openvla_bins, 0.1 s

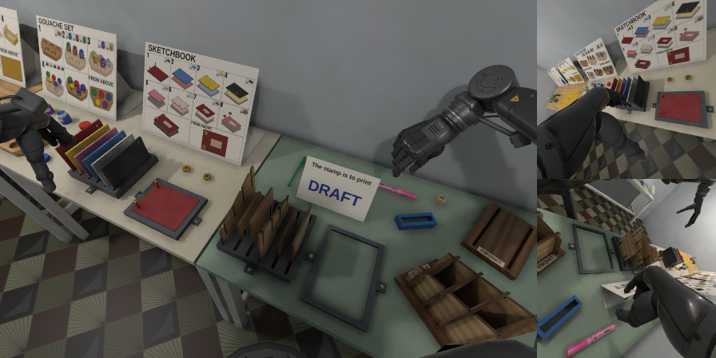R 327 -20 630, -5 57 82, -94 26 -23, 19, tips 15 23 125, 15 71 126, 6 43 74, -10 40 66, -21 39 60. L -388 -33 488, 0 65 76, 21 74 -63, 96, tips 15 12 123, 21 -106 124, 4 -106 125, -13 -107 122, -28 -104 102. Base. Camera 634, 0 -65 -76

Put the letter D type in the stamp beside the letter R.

113 119 142 129 134 136 53 128 128 128 128 128 128 128 128 128 128 128 128 128 128 128 128 128 128 128 128 128 255 128 128 128 128 128 128 128 128 128 128 128 128 128 128 128 128 128 128
